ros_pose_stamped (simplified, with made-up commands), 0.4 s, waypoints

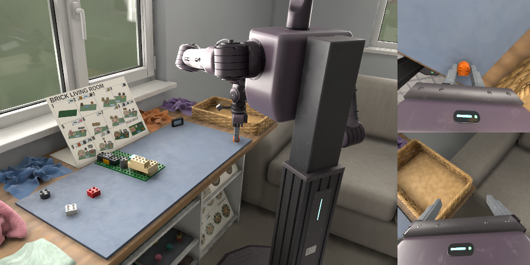R 450 -316 157, 65 -18 -74, -26 -96 1, 110. L 402 -41 32, 0 0 -100, 86 -51 0, 31. Base. Camera -782 768 683, 81 -42 -41, -45 -89 3
right_pose: {position: {x: 0.4505, y: -0.3164, z: 0.1566}, orientation: {x: 0.925, y: -0.123, z: 0.356, w: 0.050}}
right_gripper: {position: 0.1100}
left_pose: {position: {x: 0.4024, y: -0.0411, z: 0.0322}, orientation: {x: 0.868, y: 0.496, z: -0.001, w: 0.000}}
left_gripper: {position: 0.0314}
base: {forward: 0.0000, left: 0.0000, turn_left: 0.000}

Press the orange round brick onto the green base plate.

right_pose: {position: {x: 0.4505, y: -0.3164, z: 0.1565}, orientation: {x: 0.925, y: -0.123, z: 0.356, w: 0.051}}
left_pose: {position: {x: 0.4027, y: -0.0396, z: 0.0330}, orientation: {x: 0.866, y: 0.500, z: -0.001, w: -0.001}}
left_gripper: {position: 0.0003}
